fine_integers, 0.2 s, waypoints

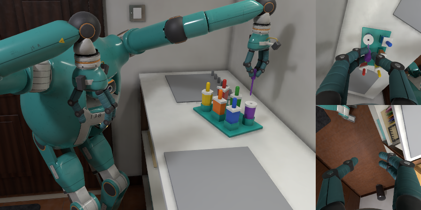R 401 -274 1068, 0 0 -100, 95 31 0, 48, tips 0 -33 145, 12 32 147, -12 33 146. L 614 323 1075, 0 1 -100, -40 -92 -1, 5, tips 0 13 145, 12 -7 146, -12 -11 146. Base. Camera 922 -712 1434, -53 73 -44, 81 59 1
40077,-27352,106797,18372,25420,-36,4835,0,-3316,14517,1152,3200,14655,-1151,3258,14621,61410,32292,107487,-30692,6376,20,495,0,1312,14491,1152,-725,14603,-1152,-1061,14648,0,0,0

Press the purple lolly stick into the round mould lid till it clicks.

40085,-27327,106809,18371,25421,-35,4838,0,-3326,14514,1152,3227,14607,-1152,3235,14620,62025,31712,106742,-30728,6372,-77,0,0,612,14187,1152,-155,14390,-1151,-311,14344,-3,2,-1
